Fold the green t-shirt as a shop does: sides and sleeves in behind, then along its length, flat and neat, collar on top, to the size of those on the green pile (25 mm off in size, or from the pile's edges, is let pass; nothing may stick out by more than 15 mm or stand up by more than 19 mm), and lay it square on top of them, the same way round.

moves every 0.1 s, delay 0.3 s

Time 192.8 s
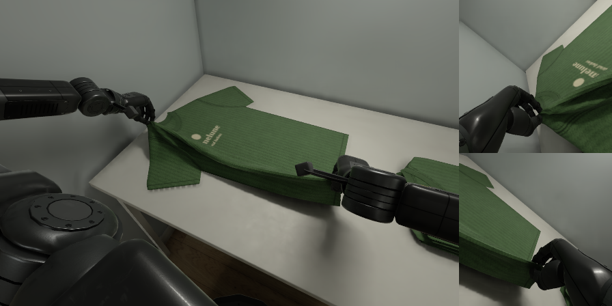C549 R563611324507599514542484589000t516543622i521559625m504558625r488555622l472556609e612552247 L427610390498598520457517411000t517458623i525443625m503442625r487449621l472447610e386530298 E537546

hold
L501498499
hold
hold
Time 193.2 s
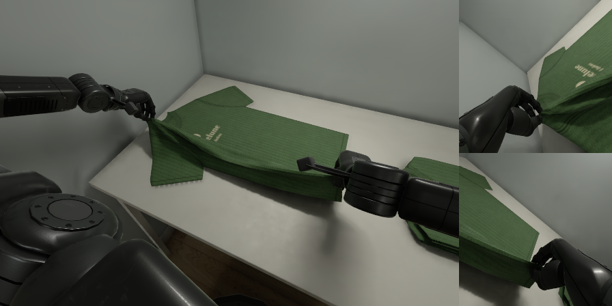C549 R563610325507599515543484589000t516543622i521559625m504558625r488555622l472556609e612550247 L427609391499598520457518411000t517458623i525443625m503442625r487449621l472447610e386530298 E537546

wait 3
R501497501501500500500 L502497501
R502495502 L502494502
R504491505501500499500 L503491504501500499500
R505489506502500499500 L504489506502500499500
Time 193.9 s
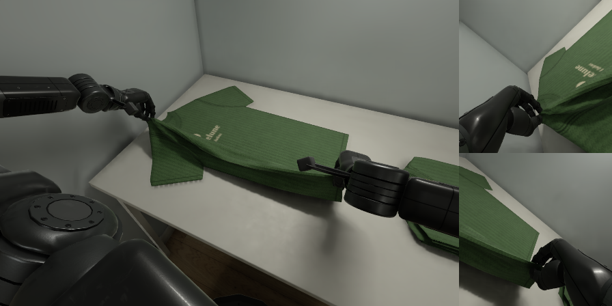C549 R564610325507599515543483589000t516543622i521559625m504558625r488555622l472556609e612550247 L428608391499598521457518411000t517458623i525443625m503442625r487449621l472447610e386530298 E537546

R506486508503500499500 L505487509502500499500
R507484510503500499500 L506484510503500499500
R507483511503500499500 L506483510m502513494
R507483511503500499500 L507482511503500499500
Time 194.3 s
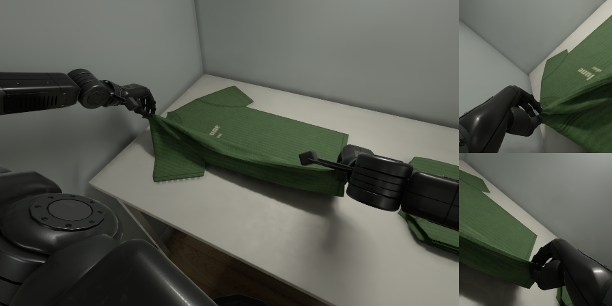C549 R565606327508598518542481589000t516543622i521559625m504558625r488555622l472556609e612548247 L429605394500597523458520412000t517458623i525443625m503442625r487449621l472447610e386530298 E537546

R507483510503500498500 L506483511503500499500
R507482510 L506483511503500499500
R507483511503500499500 L506483511503500499500
R507482511503500499500 L506483510503499499500
